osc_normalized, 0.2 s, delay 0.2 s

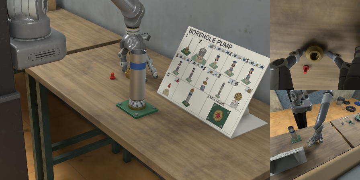R 555 71 29, 0 0 -100, 3 -100 0, 82, tips 0 -54 176, 30 124 157, 0 51 178, -30 125 157. Base. Camera -523 -1358 806, 55 71 -44, 80 -60 2

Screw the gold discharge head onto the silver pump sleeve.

[0.000, 0.000, 0.000, 0.000, 0.000, 0.000, 0.29, 0.000, 0.031, 0.000, 0.000, 0.000, 0.000, 0.000, -0.034, 0.000, 0.000, 0.000, 0.000, 0.000, 0.000, 0.000]
